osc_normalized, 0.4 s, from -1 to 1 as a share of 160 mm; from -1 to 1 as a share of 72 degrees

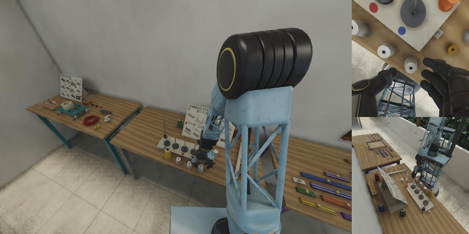R 453 44 56, 0 0 -100, 26 -96 0, 54, tips 0 -41 176, 30 36 178, 0 36 178, -30 36 178. Base. Camera 26 207 827, 77 3 -64, 3 -100 0

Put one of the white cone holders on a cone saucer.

[0.003, 0.001, -0.014, 0.001, -0.003, -0.005, 0.35, 0.000, 0.042, 0.000, 0.000, 0.004, 0.000, 0.000, -0.003, 0.000, 0.000, 0.004, 0.000, 0.000, 0.000, 0.000]
